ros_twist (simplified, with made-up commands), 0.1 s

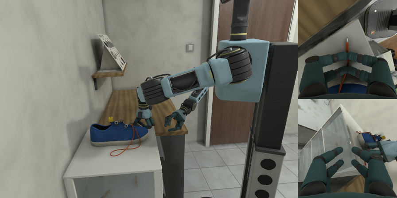R 356 -16 9, 36 88 -31, 63 2 78, 19, tips 19 -18 131, 19 18 131, -19 18 131, -19 -18 131. L 489 45 -2, 1 7 -100, -99 12 0, 0, tips 19 5 109, 19 -7 109, -19 -5 110, -19 6 110. Base. Camera 112 880 500, 36 -88 -33, -93 -36 -5

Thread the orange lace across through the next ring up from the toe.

right_twist: {linear: {x: 0.000, y: 0.000, z: 0.000}, angular: {x: 0.00, y: 0.00, z: 0.00}}
right_gripper: {position: 0.019}
right_thumb: {thumb_x: 0.000, thumb_y: 0.000, thumb_z: 0.000}
right_index: {index_x: 0.000, index_y: 0.000, index_z: 0.000}
right_middle: {middle_x: 0.000, middle_y: 0.000, middle_z: 0.000}
right_ring: {ring_x: 0.000, ring_y: 0.000, ring_z: 0.000}
left_twist: {linear: {x: -0.007, y: 0.000, z: 0.003}, angular: {x: 0.00, y: 0.00, z: 0.00}}
left_gripper: {position: 0.000}
left_thumb: {thumb_x: 0.000, thumb_y: 0.000, thumb_z: 0.000}
left_index: {index_x: 0.000, index_y: 0.010, index_z: 0.000}
left_middle: {middle_x: 0.000, middle_y: 0.010, middle_z: 0.000}
left_ring: {ring_x: 0.000, ring_y: 0.000, ring_z: 0.000}
cmd_vel: {linear: {x: 0.000, y: 0.000}, angular: {z: 0.00}}
